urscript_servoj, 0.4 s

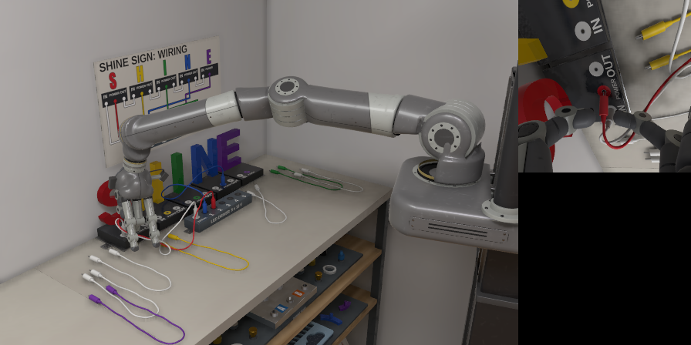R joints 12 85 61 41 132 -75 84, 872 75 60, 22 0 -98, -78 61 -17, 23, tips 0 -24 158, 30 124 158, 0 22 160, -30 125 156. Torso joints 873. Base. Camera 57 1248 804, 31 -86 -40, -94 -34 -1
servoj([0.2156, 1.4822, 1.0583, 0.7142, 2.3027, -1.3152, 1.4685])
rq_move(217)
set_thumb([0.000, -0.024, 0.158])
set_index([0.030, 0.124, 0.158])
set_middle([0.000, 0.022, 0.160])
set_ring([-0.030, 0.125, 0.156])
set_torso([0.873])
set_base([0.000, 0.000, 0.0000])

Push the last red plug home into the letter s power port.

servoj([0.1965, 1.4986, 1.0603, 0.6747, 2.3040, -1.3177, 1.4544])
set_thumb([0.000, -0.025, 0.158])
set_ring([-0.030, 0.126, 0.156])
set_base([0.000, 0.000, -0.0001])
